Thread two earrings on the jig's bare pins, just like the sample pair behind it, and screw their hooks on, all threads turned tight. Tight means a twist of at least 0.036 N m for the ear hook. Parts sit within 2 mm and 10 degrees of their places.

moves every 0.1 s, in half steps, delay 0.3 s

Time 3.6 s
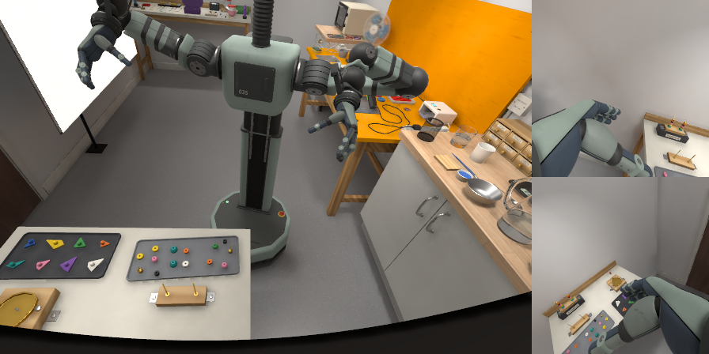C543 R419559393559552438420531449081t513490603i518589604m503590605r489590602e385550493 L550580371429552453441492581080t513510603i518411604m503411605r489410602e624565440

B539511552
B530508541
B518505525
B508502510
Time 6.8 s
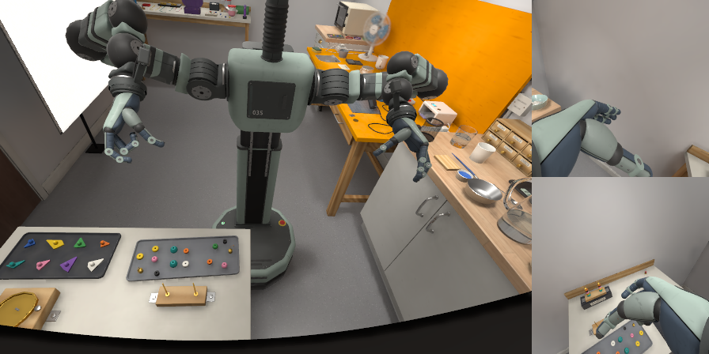C543 R452577346562568461431523431032t517509603i513569593m505537562r491534556e396551426 L585580357443552437423492563080t513510603i518411604m503411605r489410602e640565443

R497592505510500529500t499505490i500496500e529466467
R499592506510498529500t500509493e539460459
R498590508510498529500t501511496e547464448
R496582507509500526500t501509499i500500501
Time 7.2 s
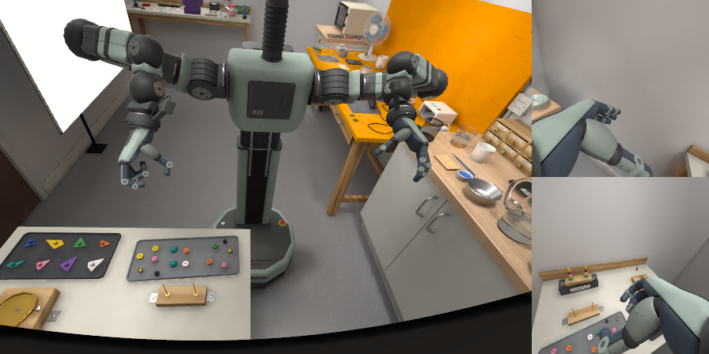C543 R450599347545583468428513432030t513506595i514560591m505537562r491534556e398549421 L585580357443552437423492563080t513510603i518411604m503411605r489410602e640565443

R499570506508500522500t500504499i501494498m500500499r500500499e549484443
R499550506505498515500t500497500i500499500m501500500e543486458
R499528504504498509500t500499500i500501500m500500501e530488475
R497512505t501503501m500500501e515496489
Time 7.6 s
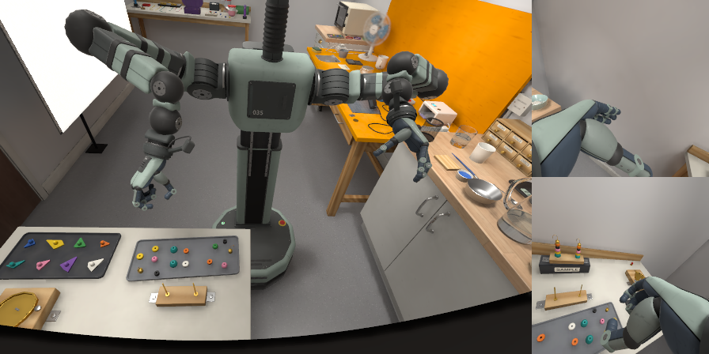C543 R449618348527593475427503432018t514517590i514559592m505537562r491534556e408542410 L586580357443552437423492563080t513510603i518411604m503411605r489410602e640565443

R497504504t501503500
Rt500503500i500499500
Rt500502500i499500500
Ri500501500
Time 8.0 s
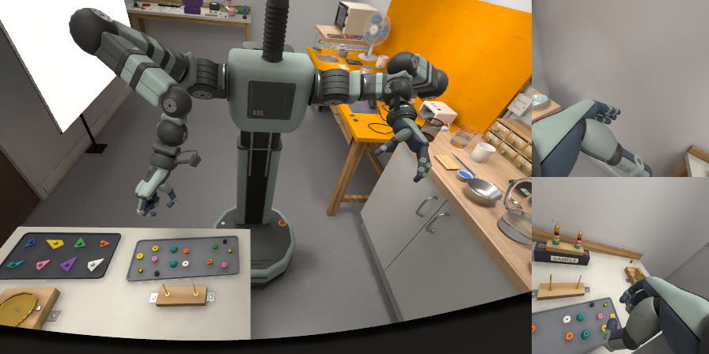C543 R449624349521595478428500431017t514518591i514559591m505536563r491534555e415540404 L586580357443552437423492563080t513510603i518411604m503411605r489410602e640565443

Ri500501500
hold
R499496504
hold
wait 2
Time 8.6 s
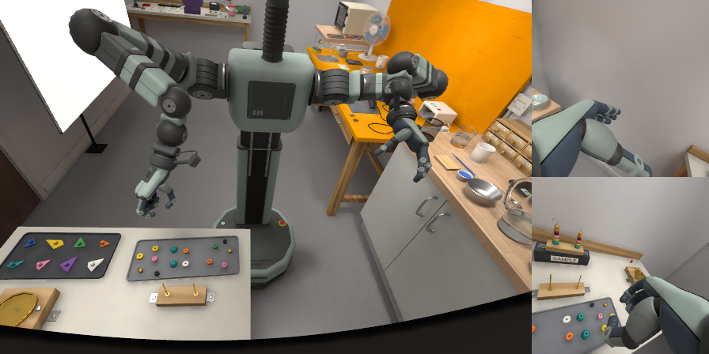C543 R449624349522595478428500431015t514520591i514559591m505536563r491534555e414540404 L586580357443552437423492563080t513510603i518411604m503411605r489410602e640565443

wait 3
R499524504500506500500
R501552504498512500500
R504582503498516500500
R504602503500520500500
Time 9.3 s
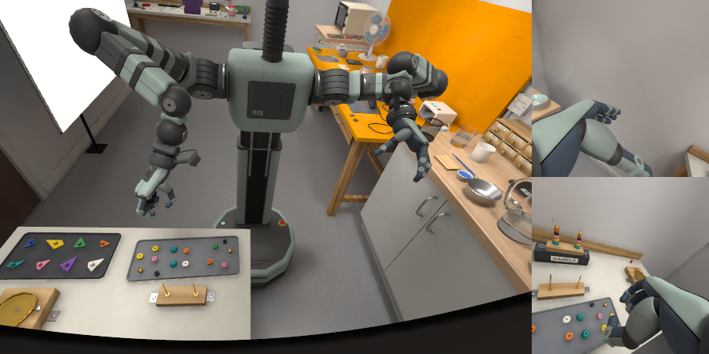C543 R449624349522595477427500431015t514520591i514559591m505536563r491534555e414540404 L585580357443552437423492563080t513510603i518411604m503411605r489410602e640565443

R503612507500522500500
R505604507498522500500e559578431
R502582509498518500500
R501554506498510500500
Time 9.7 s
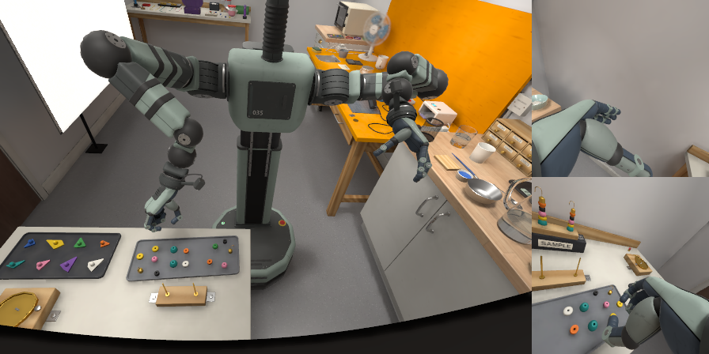C543 R449644349518595475419500441015t514520591i514559591m505536563r491534555e424546391 L586580357443552437423492563080t513510603i518411604m503411605r489410602e640565443

R499526504500506500500
hold
hold
hold
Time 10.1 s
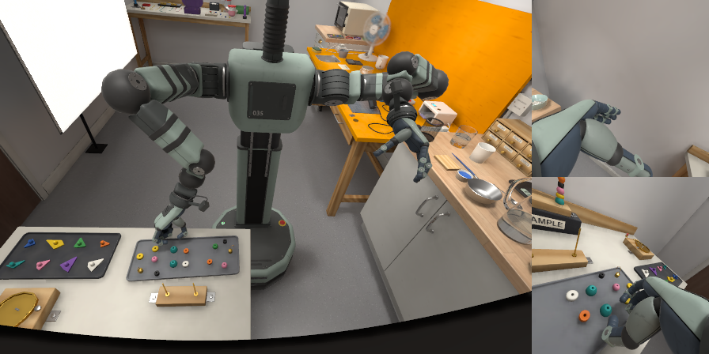C543 R450660350516595472413500451015t514520591i514559591m505536563r491534555e435560380 L586580357443552437423492563080t513510603i518411604m503411605r489410602e640565443

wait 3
R498508491
R498516481
R499524485
R499528494
